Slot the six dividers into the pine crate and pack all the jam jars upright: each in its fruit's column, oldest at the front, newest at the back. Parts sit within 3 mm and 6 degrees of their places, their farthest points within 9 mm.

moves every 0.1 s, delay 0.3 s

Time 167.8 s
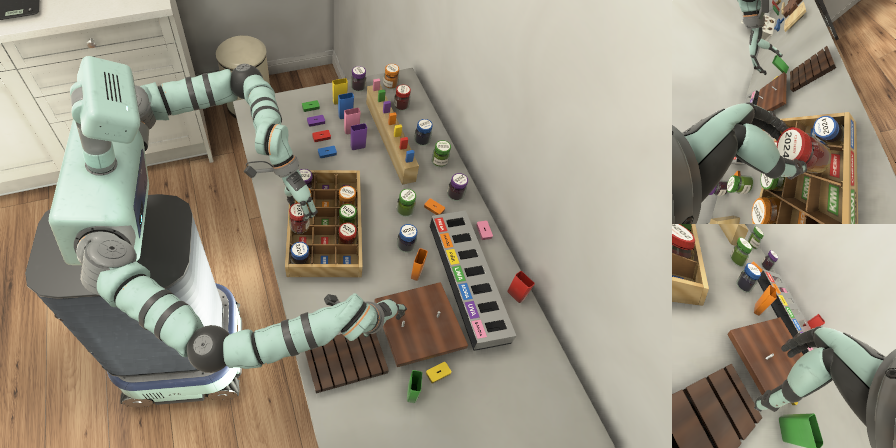C556 R528793384500600500580500559072t512497605i518581605m503582605e440761354 L478785455500600500428500569039t513489605i518436605m503439606e437755540

hold
hold
hold
L499508502
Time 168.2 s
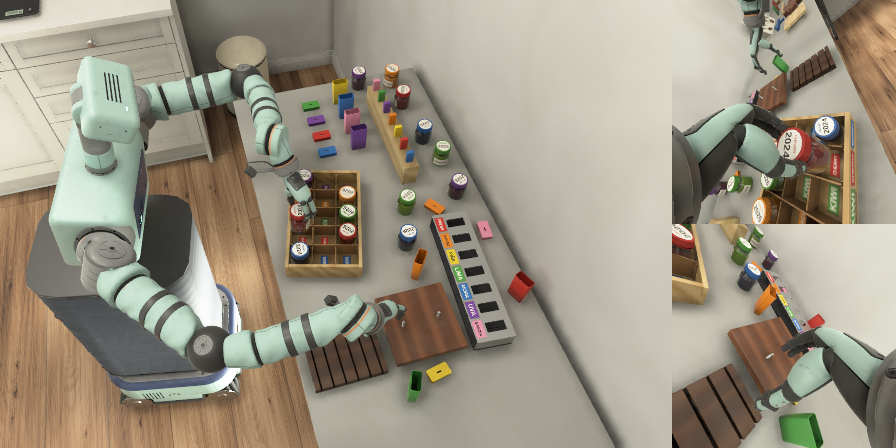C556 R528793384500600500580500559072t512497605i518581605m503582605e440761354 L478785456500600500428500569039t513489605i518436605m503439606e437755541

L500519503
L500529502
L499535501
L498533501
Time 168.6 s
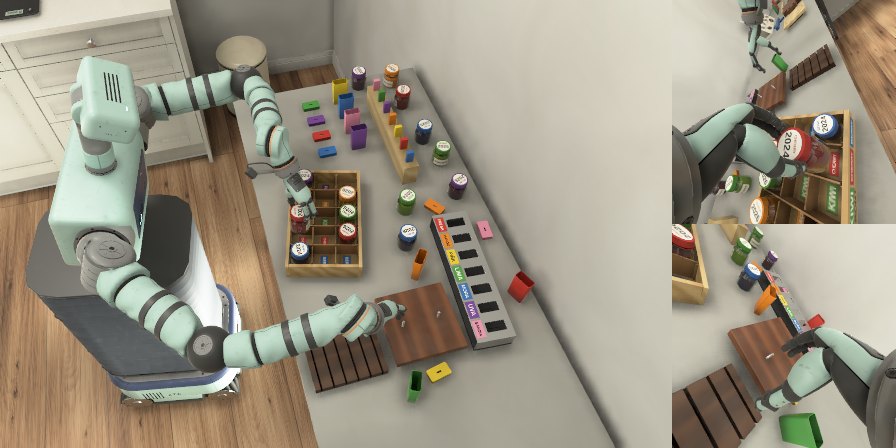C556 R528793384500600500580500559072t512497605i518581605m503582605e440761354 L478790456500600500428500569039t513489605i518436605m503439606e437758541

L498526501
L498518501
L498512501
L499505501
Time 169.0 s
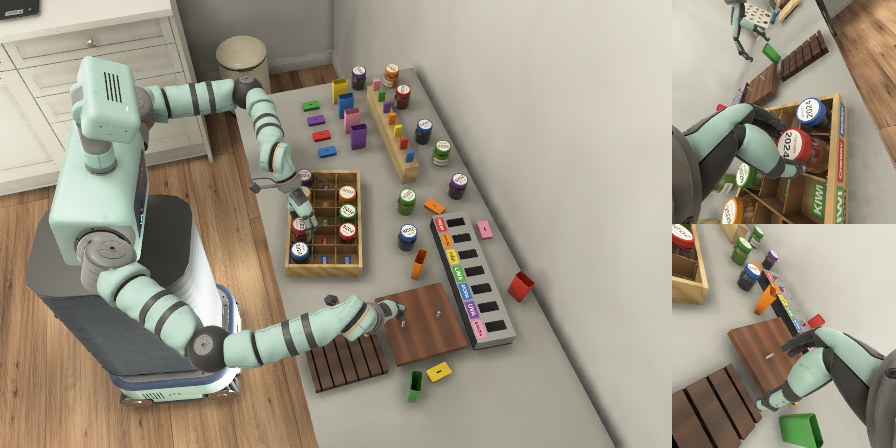C556 R528793384500600500580500559072t512497605i518581605m503582605e440761354 L479804456500600500428500569039t513489605i518436605m503439606e436768542

hold
hold
hold
L499499501t501489499i499507499m500504499
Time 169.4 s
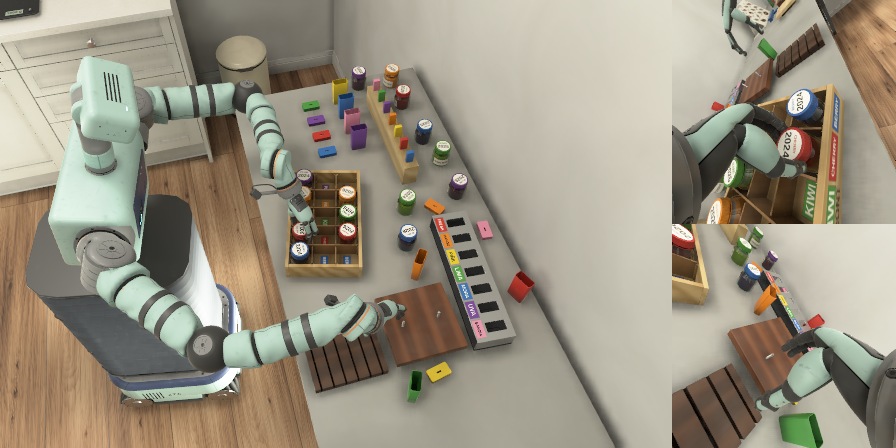C556 R528793384500600500580500559072t512497605i518581605m503582605e440761354 L479808456500600500428500569039t513489605i518436605m504439606e436770542

Lt500499500i500500501m500501500
Lt500501500i500499500m500499500
Lt500501500i500498500m500498500
Lt500501500m500497500
Lt500502500i500497500m500497500
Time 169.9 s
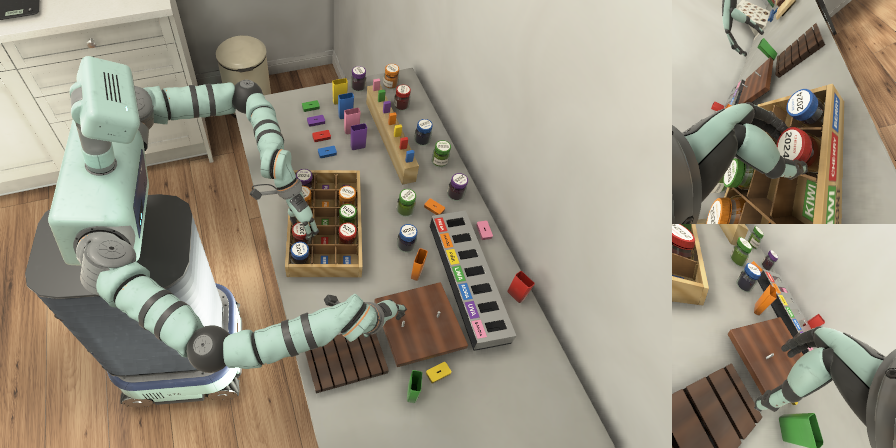C556 R528793384500600500580500559072t512497605i518581605m503582605e440761354 L479808456500600500428500569042t513491605i518435606m503438606e436770542

Lt500508500i500492500m500488500
Lt500512500i500487500m500484500
Li500487500m500485500
Lt500505500
hold
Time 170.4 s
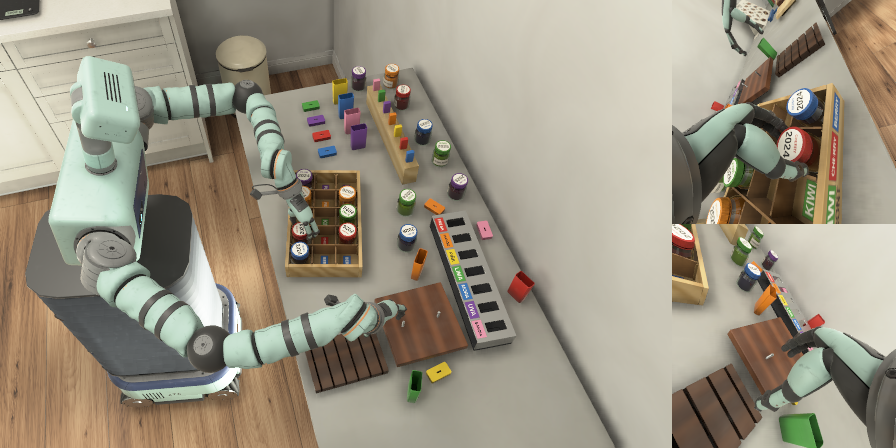C556 R528793384500600500580500559072t512497605i518581605m503582605e440761354 L479808456500600500428500569053t513496605i518429606m503430606e436770542

hold
hold
hold
L499495501
L499489501
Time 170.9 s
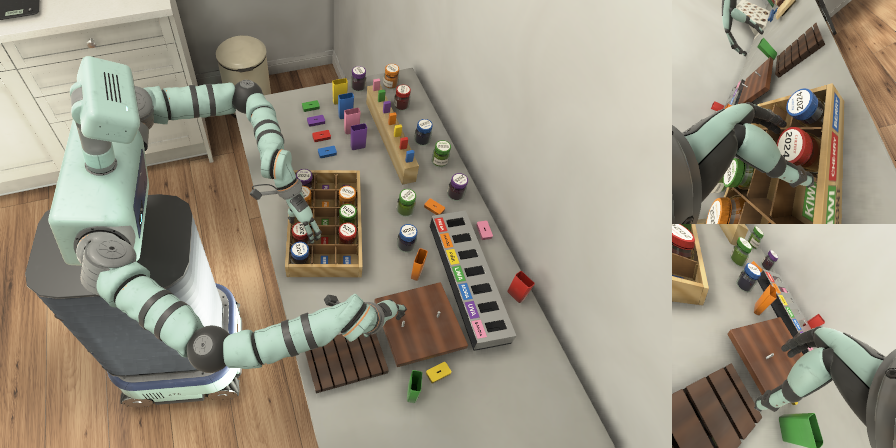C556 R528793384500600500580500559072t512497605i518581605m503582605e440761354 L479808456500600500428500569072t513503605i518419606m503419606e436770542

L501480505
L504471511500498500500
L509469521500496500500
L516475533500494500500
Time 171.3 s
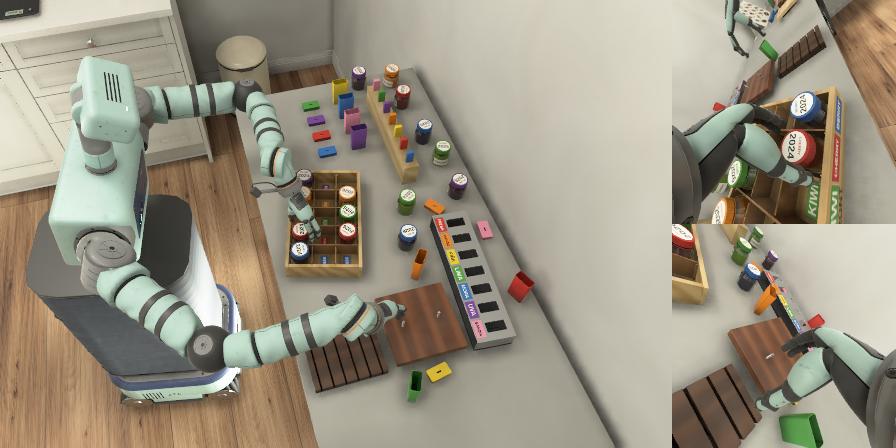C556 R528793384500600500580500559072t512497605i518581605m503582605e440761354 L479804457500600500428500569072t513503605i518419606m503419606e436767543

L520483541500493500500
L522491545500492500500
L523496546500492500500
L523497545500492500500
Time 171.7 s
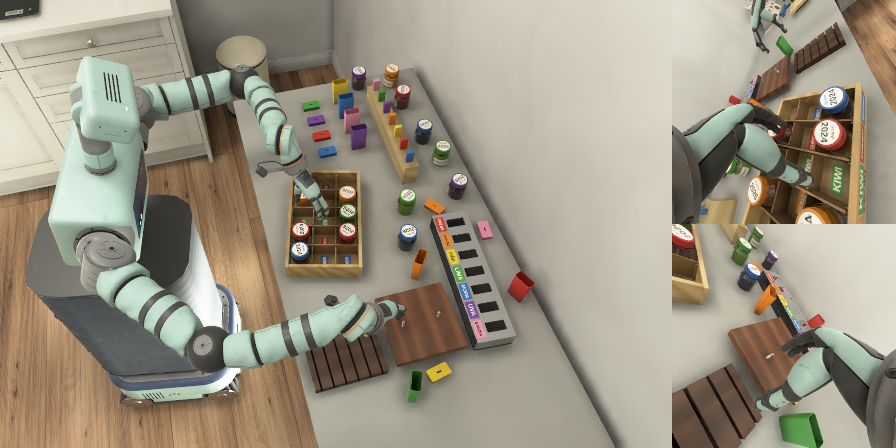C556 R528793384500600500580500559072t512497605i518581605m503582605e440761354 L486793470500600500422500563072t513503605i518419606m503419606e433761550

L523496545501493500500
L523496546501493499500
L523496546500492499500
L522497545500492500500
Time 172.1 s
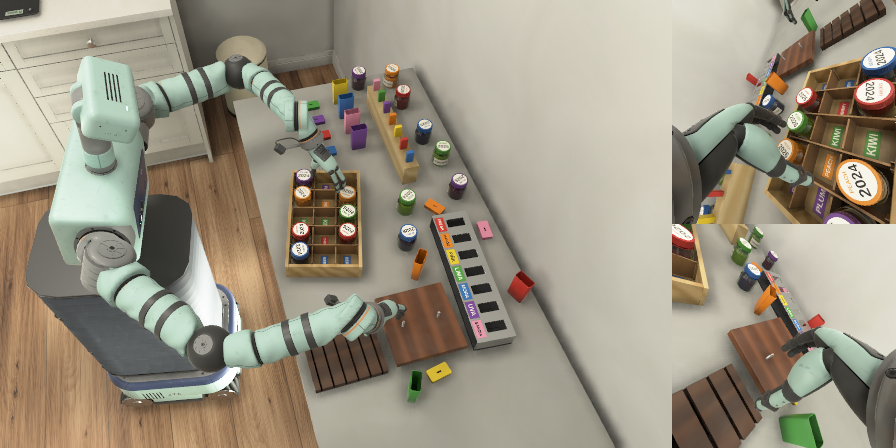C556 R528793384500600500580500559072t512497605i518581605m503582605e440761354 L496792490499600500415499553072t513503605i518419606m503419606e428760558

L522497545500492500500
L523496545500492499500
L523496545501492499500
L522497545501492500500
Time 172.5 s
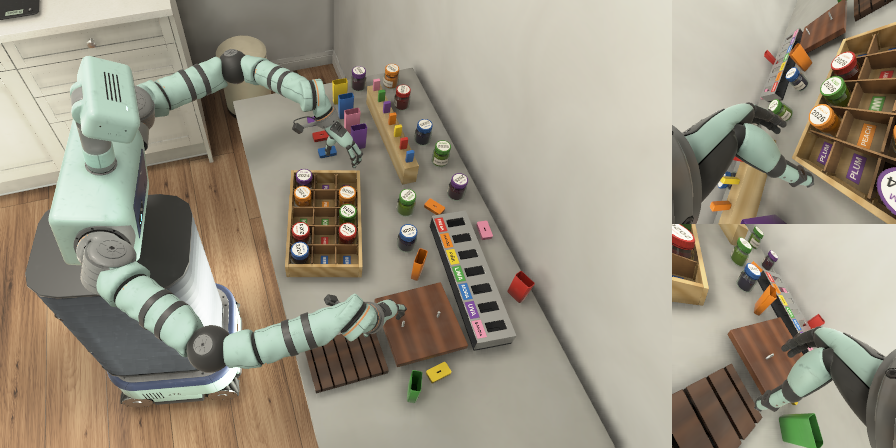C556 R528793384500600500580500559072t512497605i518581605m503582605e440761354 L506791511499600499410500543072t513503605i518419606m503419606e425760562

L522496544501493500500
L522496544501493499500
L520497539501493499500
L516497531500494499500
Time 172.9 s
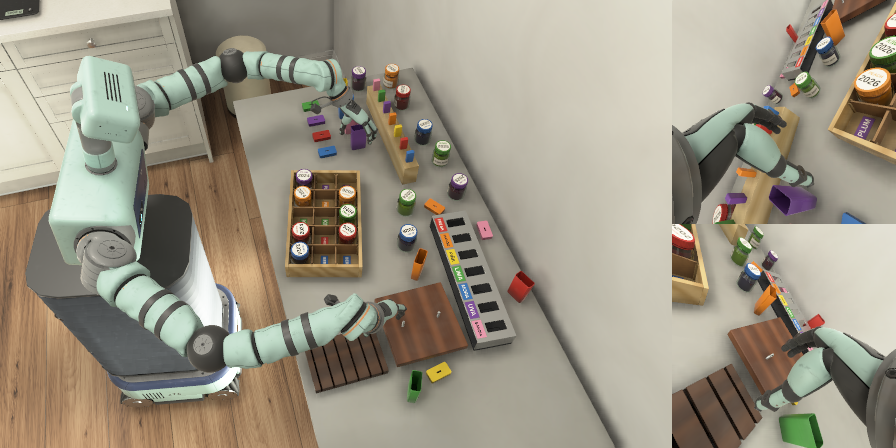C556 R528793384500600500580500559072t512497605i518581605m503582605e440761354 L516790531499600500405499532072t513503605i518419606m503419606e426760561

L510497519500496499500
L503498508
hold
hold
